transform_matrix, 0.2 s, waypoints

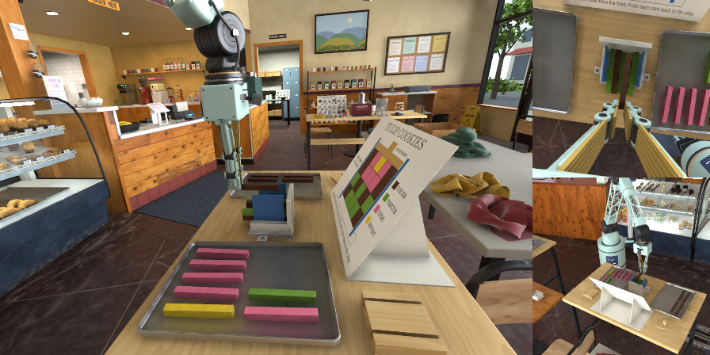R 678 271 135, 1 2 -100, -56 -83 -2, 12. Base. Camera 489 -356 367, 38 86 -33, 90 -42 -5
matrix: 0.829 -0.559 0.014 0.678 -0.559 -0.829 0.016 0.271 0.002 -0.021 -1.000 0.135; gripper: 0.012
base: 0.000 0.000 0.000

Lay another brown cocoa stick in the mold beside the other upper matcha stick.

matrix: 0.840 -0.542 0.002 0.678 -0.542 -0.840 -0.001 0.271 0.002 0.000 -1.000 0.100; gripper: 0.010
base: 0.000 0.000 0.001
